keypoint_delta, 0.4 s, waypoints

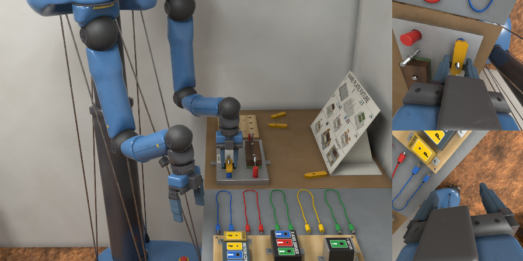R -48 826 1174, 9 99 -11, -59 -4 -81, 94. L 93 902 1571, -1 100 0, -100 -1 4, 36. Base. Camera 964, -1 44 90, 100 3 0

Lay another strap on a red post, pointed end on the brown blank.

R500500500 L500497500500499499500499500 B500500500
